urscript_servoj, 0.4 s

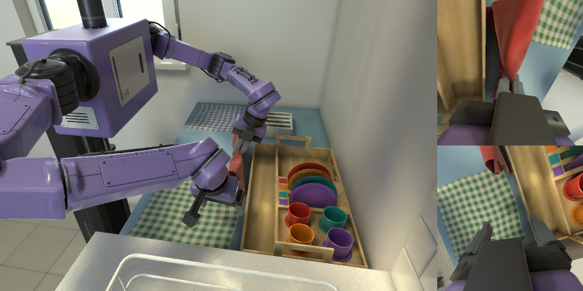R joints 83 79 80 121 -64 -68 -25, 425 -236 923, 7 42 -91, 99 -17 0, 85. L joints 66 19 103 86 -50 -126 20, 432 28 901, -34 0 -94, -94 1 34, 10. Torso joints 791. Base. Camera 512 -716 1405, -16 83 -54, 98 18 -2
servoj([1.4565, 1.3776, 1.4036, 2.1144, -1.1098, -1.1828, -0.4427]) # right
rq_move(25) # right
servoj([1.1445, 0.3387, 1.7932, 1.5041, -0.8807, -2.2025, 0.3463]) # left
rq_move(227) # left
set_torso([0.791])
set_base([0.000, 0.000, 0.0000])

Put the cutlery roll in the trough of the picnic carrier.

servoj([1.4630, 1.4051, 1.4088, 2.1029, -1.0965, -1.1849, -0.4340]) # right
servoj([1.1696, 0.1768, 1.8024, 1.2876, -0.9030, -2.2089, 0.2946]) # left
rq_move(234) # left
set_torso([0.790])
